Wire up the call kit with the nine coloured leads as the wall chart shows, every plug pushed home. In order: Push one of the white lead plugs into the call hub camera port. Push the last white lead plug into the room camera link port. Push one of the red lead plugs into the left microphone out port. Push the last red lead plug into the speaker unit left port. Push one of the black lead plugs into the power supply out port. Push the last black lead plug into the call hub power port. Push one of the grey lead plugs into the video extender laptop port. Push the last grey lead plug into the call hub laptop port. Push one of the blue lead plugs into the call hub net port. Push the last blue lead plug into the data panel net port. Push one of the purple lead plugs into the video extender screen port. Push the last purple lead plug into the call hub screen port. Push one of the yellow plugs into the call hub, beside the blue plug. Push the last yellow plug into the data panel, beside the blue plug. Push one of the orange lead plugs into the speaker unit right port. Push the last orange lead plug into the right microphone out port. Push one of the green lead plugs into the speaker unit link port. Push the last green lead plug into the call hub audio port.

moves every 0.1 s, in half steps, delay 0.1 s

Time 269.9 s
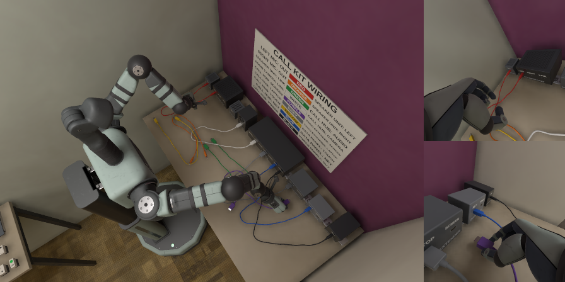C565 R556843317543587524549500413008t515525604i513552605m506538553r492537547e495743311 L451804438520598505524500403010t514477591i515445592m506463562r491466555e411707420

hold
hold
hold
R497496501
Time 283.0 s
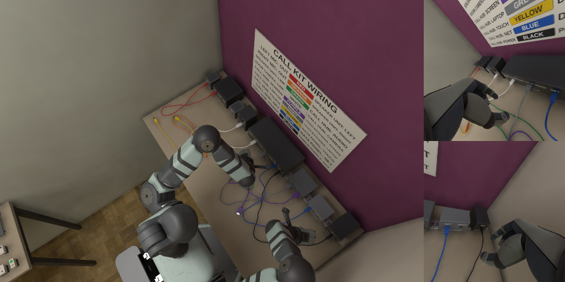C565 R566804280505598521598499480017t512519604i513560605m506537563r492534556e534701242 L517804359521598504521499402020t513483604i513438605m506463562r491466555e476707342

L492516483486532496500
L490522479480546494500
L490526475478554493500
L492528471477556495500
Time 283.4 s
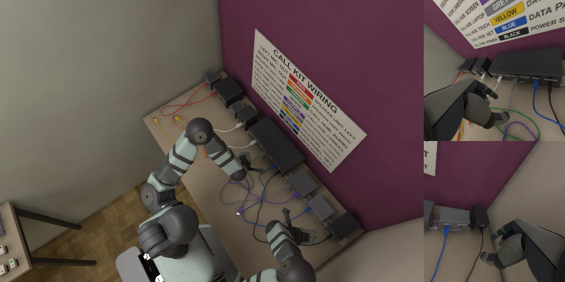C565 R566804280505598521598499480017t512519604i513560605m506537563r492534556e535701242 L516808354523596486494488401020t513483604i513438605m506463562r491466555e470706349

L494530470476556496500
L495528468477558499500
L496530466481560500500
L495530463486560500500
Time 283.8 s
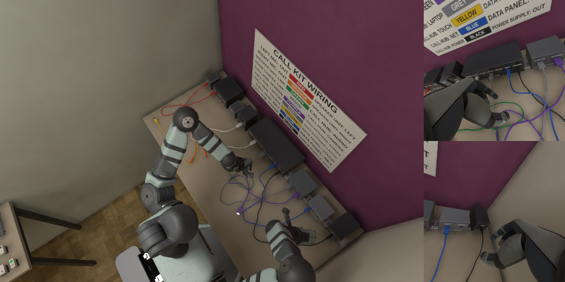C565 R566804280506598521598499480017t512519604i513560605m506537563r492534556e535701242 L514815347513592462453472416020t513483604i513438605m506463562r491466555e457712364

L495530463488562500500e477544535
L495530463489562498500e486544529
L495530463492562497500e497540519
L495528461494562494500
